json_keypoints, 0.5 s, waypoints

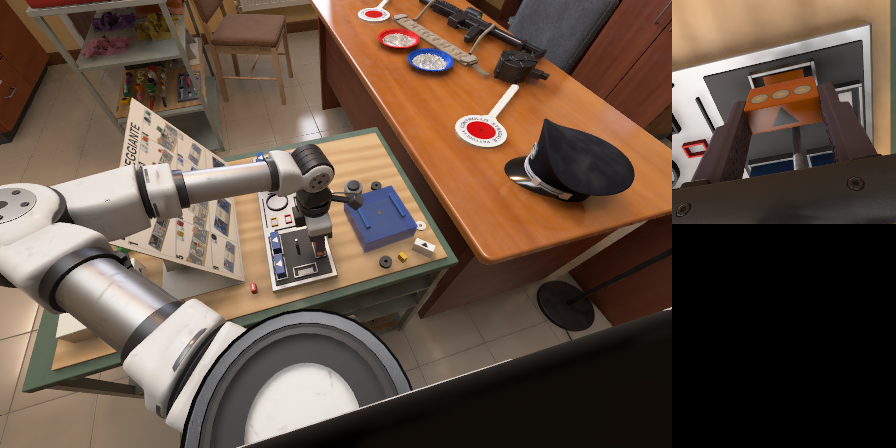R 594 -68 91, 0 1 -100, -100 0 0, 49. Base. Camera 239 -19 668, 54 -15 -83, -26 -97 0
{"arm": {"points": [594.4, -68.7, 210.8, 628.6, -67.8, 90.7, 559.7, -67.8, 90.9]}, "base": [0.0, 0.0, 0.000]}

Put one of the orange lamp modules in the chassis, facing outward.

{"arm": {"points": [593.4, -68.0, 196.4, 623.0, -67.8, 76.4, 564.1, -67.9, 76.3]}, "base": [0.0, 0.1, 0.000]}
